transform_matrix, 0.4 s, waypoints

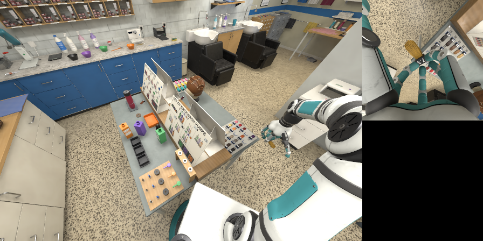R 581 -97 278, 0 0 -100, 73 68 0, 93, tips 0 -119 127, 18 -3 144, 13 18 147, -14 18 146, -17 -3 143. Base. Head 25 50. Camera 17 217 904, 58 27 -77, 42 -91 0
matrix: -0.679 0.734 -0.005 0.581 0.734 0.679 -0.001 -0.097 0.003 -0.004 -1.000 0.278; gripper: 0.093; thumb: 0.000 -0.119 0.127; index: 0.018 -0.003 0.144; middle: 0.013 0.018 0.147; ring: -0.014 0.018 0.146; little: -0.017 -0.003 0.143
base: 0.000 0.000 0.000
head: 0.437 0.873

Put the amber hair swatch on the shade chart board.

matrix: -0.679 0.734 -0.003 0.579 0.734 0.679 -0.003 -0.096 0.000 -0.004 -1.000 0.279; gripper: 0.094; index: 0.004 -0.003 0.136; middle: 0.013 0.019 0.147; little: -0.003 -0.002 0.136
base: 0.001 0.000 0.000
